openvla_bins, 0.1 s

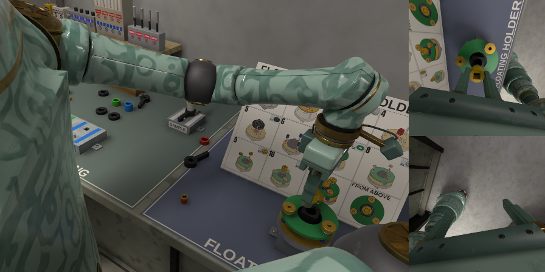R 115 367 13, -8 83 55, 19 56 -81, 110. L 201 103 557, -9 83 55, -63 38 -67, 29. Base. Camera 526, 8 -83 -55

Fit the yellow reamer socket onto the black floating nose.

128 128 128 128 128 128 255 130 130 127 128 128 128 1 128 128 128
